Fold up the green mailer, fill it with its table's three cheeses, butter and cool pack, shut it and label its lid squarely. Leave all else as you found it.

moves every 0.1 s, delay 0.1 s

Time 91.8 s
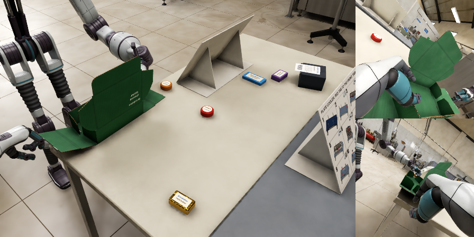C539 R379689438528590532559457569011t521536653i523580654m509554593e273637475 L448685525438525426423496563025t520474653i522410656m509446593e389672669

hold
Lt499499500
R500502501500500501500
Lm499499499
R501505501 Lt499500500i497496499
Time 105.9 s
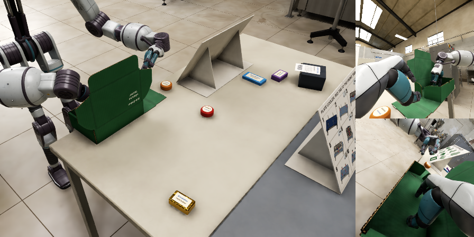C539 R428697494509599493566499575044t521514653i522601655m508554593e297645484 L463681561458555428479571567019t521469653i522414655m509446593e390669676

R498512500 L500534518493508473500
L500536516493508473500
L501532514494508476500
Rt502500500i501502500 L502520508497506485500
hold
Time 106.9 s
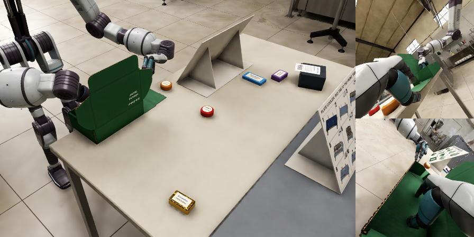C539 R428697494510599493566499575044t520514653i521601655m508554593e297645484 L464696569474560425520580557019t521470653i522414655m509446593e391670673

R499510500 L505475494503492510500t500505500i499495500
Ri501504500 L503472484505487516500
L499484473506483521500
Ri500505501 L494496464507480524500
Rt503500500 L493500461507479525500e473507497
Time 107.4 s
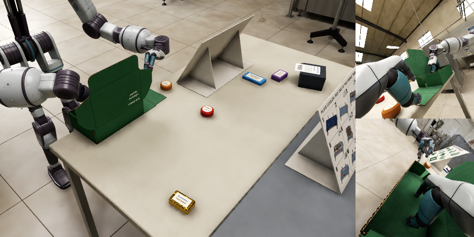C539 R428697494509599492566500575044t521514653i521601654m508554593e297645484 L464688560473561425483573566026t521474653i522409655m509446593e383672674

Ri501505501 L494501461507479524500
R499510500t504500500 L494505462507480524500
R499510500t504499500 L494508460506481522500
L495510457505484518500
Ri500505500 L490510458503489511500
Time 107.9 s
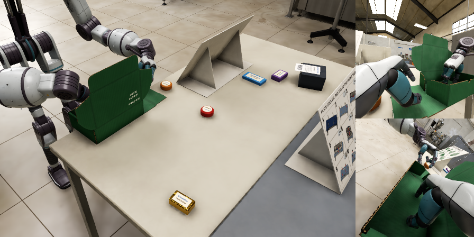C539 R428697494510599493566499575044t521514653i522602655m508554593e297645484 L460690540473560425438548561027t521474653i522409655m509446593e376674671

L483509463
Rt503499500 L478507469
L479503473
Rt503498500 L482501477e500501498
Ri500505500 L485501480e504500502
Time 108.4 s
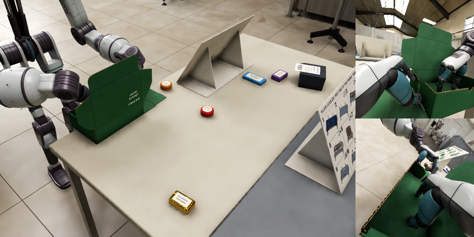C539 R428697494510599493566499575044t522514653i521602655m508554593e297645484 L451693526474560424433545559027t521474653i522409655m509446593e371676664

L490502486e502500500
Rt503498501 L494501492
Ri500506500 L502500501
L510501511t501500501
Ri500506499 L518501520
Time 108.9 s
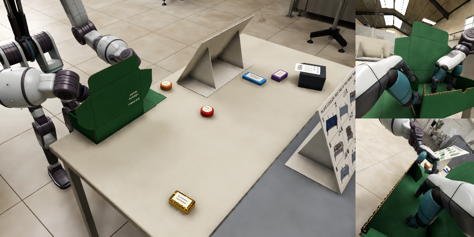C539 R428697494510599492566499575044t522514653i521602655m508554593e297645484 L447693522474560424433546559027t521474653i522409655m509446593e372676664

L523500527t500499500
L524499533499503497500t500496500i501504500
L522497538497508491500t500495499i501505500e513493520
Rt502498500 L516498541495513485500t500499500i500501500e509494515
Rt503498500i500503501 L512498541494516480500t501488498i501510498m500500498e508496509
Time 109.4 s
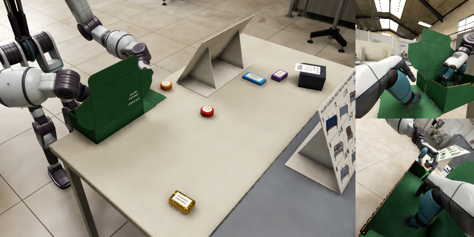C539 R428697494509599492566500575045t522514653i521604654m508554593e297645484 L459692540474560424445555563021t522471653i523413655m509446593e379673674

Ri500502501 L509498541493519477500t499500500i500501500m499500500
L507500541493520476500t500496499i500505499m500500499
L507500541492520476500t499504501i499497501m500500501
Ri500502500 L506501541493520476500
Ri500501500 L505508535494519478500
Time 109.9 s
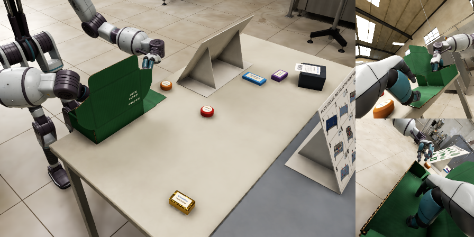C539 R428697494510599492566500575045t522513653i521604655m508554593e297645484 L463691559475560424489577563016t521468653i523416654m509446592e384671677

L503519527495517482500t500501500
L502521515497512488500
L501512506499506495500
hold
Ri500501501
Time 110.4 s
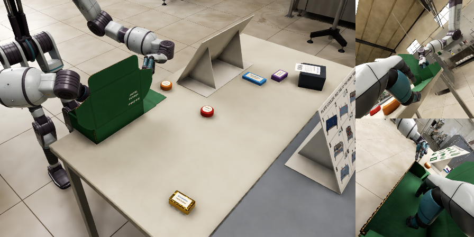C539 R428697494509599492566500575046t522513653i521603654m508554593e297645484 L464696570474559424520580556019t521469653i522415655m509446593e393668677

hold
Ri501500501
Rt503499500
Rt501503500i501498500m500500499 L500502499
Rt500508500i501493500m500500497
Rt500512499i501489499m500499496 L500502499
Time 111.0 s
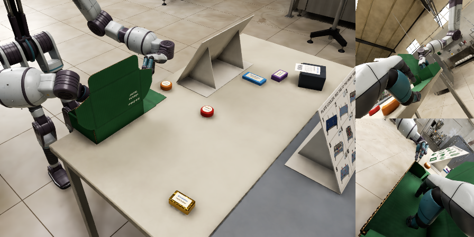C539 R428697494510599493566499575046t522513653i521603655m508554593e297645484 L464696569474560424520580557019t521469653i522415655m509446593e393668677

Rm500500496
Rt501509500i501490500m500500496
Rt501502500i501495500m500500496 L500503497
Rt501499500i501497500m500500496 L497512491
Rt501498500i501498500m500500497 L494520484
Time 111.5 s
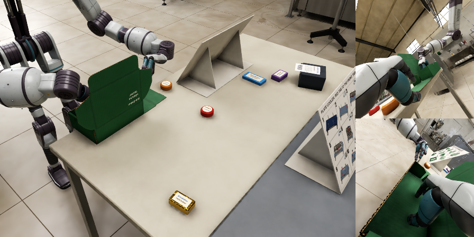C539 R428697495510599492566499575038t521519653i521600655m508554587e297645484 L464697569474560424520580557019t521469653i522415655m509446593e393668676

Ri501499500m500501499 L493517477
Rt501497500i501500500m500500502 L493506476
Rm500500503 L495492483502501499500
Rt501496501m500500504 L497481492505502498500
Rm500500503 L499468494508503497500
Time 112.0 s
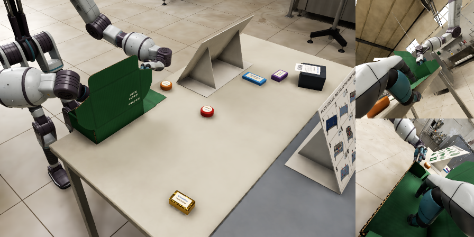C539 R428697494510599493566499575038t521519652i521601654m508554586e297645484 L460700560473561426521579558019t521469653i522415655m509446593e392670672

Ri501500501m500500503 L498461491510505496500e520488518
L495455484511507496500e529485514
L492453478511509496500
Ri500501500m500500501 L489456471511509496500
L488461466510510495500
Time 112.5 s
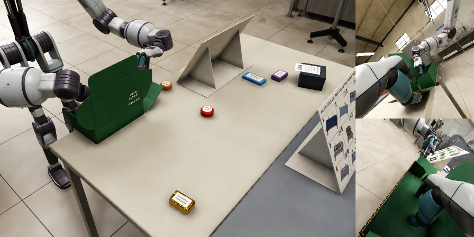C539 R428697494510599492566499575038t521519653i521600655m508554590e297645484 L457680553471576441534565568020t521471653i522415655m509446593e407662676

Rm500500501 L485468461509510495500
L485473458508510495500t500498500
L483480455507510496500
L483486455506509497500
Rt501495500 L484493459504506498500
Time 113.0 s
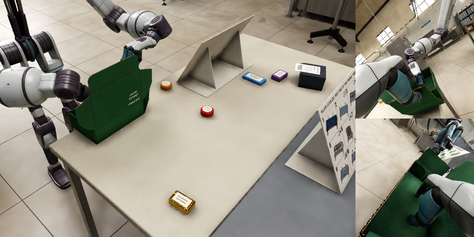C539 R428697495509599492566500575038t520519653i521601654m508554591e297645484 L448666534470586459552550569020t521470653i522415655m509446593e423657659

L489496470502503498500
L506500494500501500500t500498499
L524502518
L534508533498500502500
L534514536498500502500
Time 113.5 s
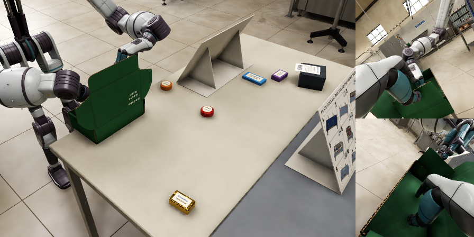C539 R428697494510599492566499575038t521519653i521601654m508554591e297645484 L450665530470588463555548568018t522469653i522415655m509446593e426655657

L532523535
L529524532t499500500
L523510527t500501501
L520494523501501499500
L520489522503503497500
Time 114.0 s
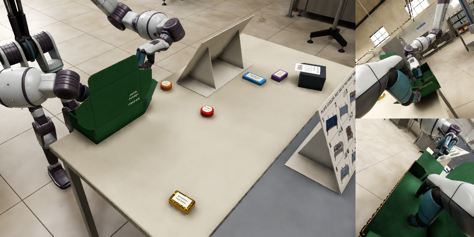C539 R428697495510599492566499575039t520518653i521601654m508554591e297645484 L463672545468586461554550567018t521469653i522415655m509446593e427653663

L519495521506503496500
L513499513505502497500
hold
hold
hold
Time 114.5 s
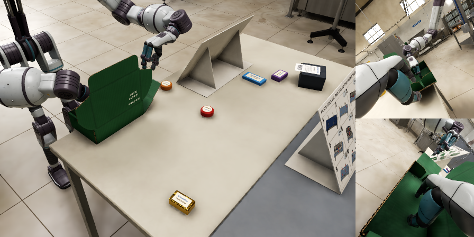C539 R428697494510599492566499575039t521518653i521601654m508554591e297645484 L471669553471590466559544568019t522469654i522415655m509446593e432648666

hold
L501502501t500498500
L503511511t500495500i501504500
L506522521t500496499i500503499
L508528527t501488497i502512497m500500497
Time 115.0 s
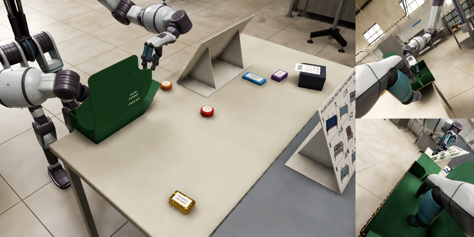C539 R428697494510599492566499575039t521518653i521601654m508554591e297645484 L471672556471590467559544568015t522466654i523416655m509446593e432648668

L507529526t500499500i500502500m500500501
L504531518t500496499i500503500m500500499
L499534509t500490497i501509498m500500497
L495533497t499503501i499497501m500500501
L491525489i499495502
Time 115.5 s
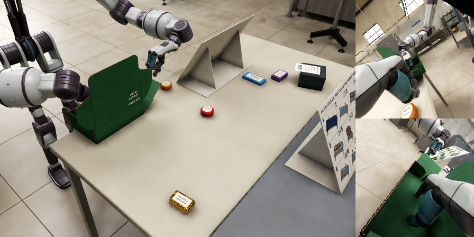C539 R428697495510599492566499575039t521518653i521601654m508554591e297645484 L473689565471589466559545568000t522456651i524426653m509446590e427651672

L486495478i499493502
L483466471
L487462471
L492478474
L494487471
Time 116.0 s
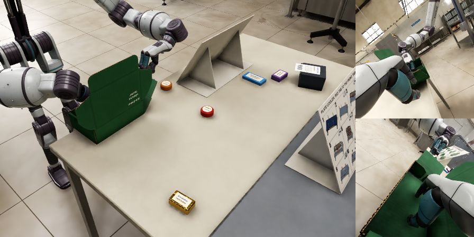C539 R428697494510599492566499575040t521518653i521601654m508554591e297645484 L466680554472590467559544568011t521464653i523420655m509446593e427652669

L490487466
L485490462
L483495462i499499500
L480501462
L479506464
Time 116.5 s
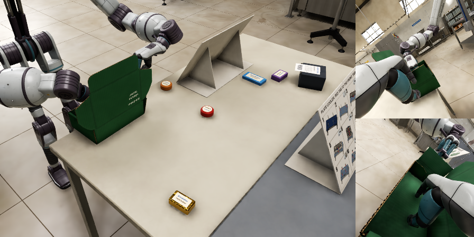C539 R428697494510599492566499575040t521518653i521601654m508554591e297645484 L459675537471590467559544568011t521464653i523420655m509446593e428653658

L482511471
L487513480i500498500
L492514488
L493516491i499495501
L494516492i499495501
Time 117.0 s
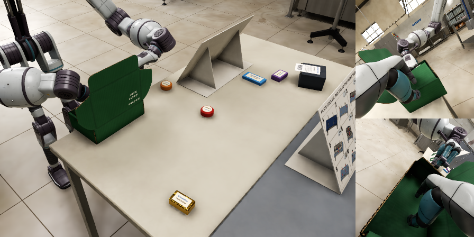C539 R428697495510599492566499575040t521517653i521601654m508554591e297645484 L451680526471590466559544568011t521465653i523421654m509446593e424657650

L495514493
L497508496499500501500i499495501
L498503499
L498505499504500497500i500499501
L497511497511500491500
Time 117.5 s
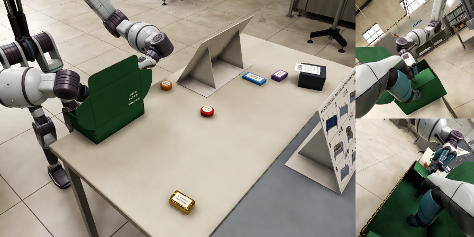C539 R428697495510599492566499575040t521517653i521601654m508554591e297645484 L449684524471590467559544568013t521465653i522416655m509446593e423658649

L497514495515500488500i500502500
L498515495516500487500
L498515495516500487500i500503500
L498515495517500486500i500504499
L498513496517500486500
